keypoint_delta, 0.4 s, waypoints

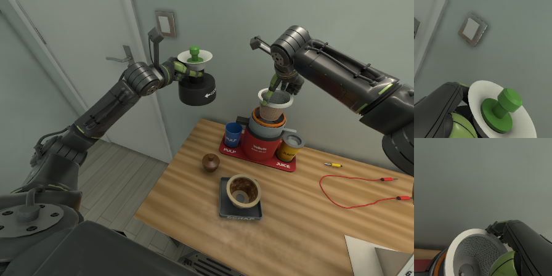R 243 315 493, -7 99 8, 74 0 67, 96, tips 16 -19 120, 21 111 121, 4 110 123, -12 106 122, -28 104 102. L -42 245 557, 84 34 43, 46 0 -89, 52, tips 15 -13 124, 24 -79 126, 6 -80 125, -10 -43 56, -22 -41 51. Base. Head 21 47. Camera 614, 0 73 68, 100 0 0

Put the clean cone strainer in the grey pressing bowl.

R501554500501499500501499500t498510502i499487504m501492501r500497501 L500500499493499515505499490t503468493i499515498m500516496r500500500l501501501 B500500500
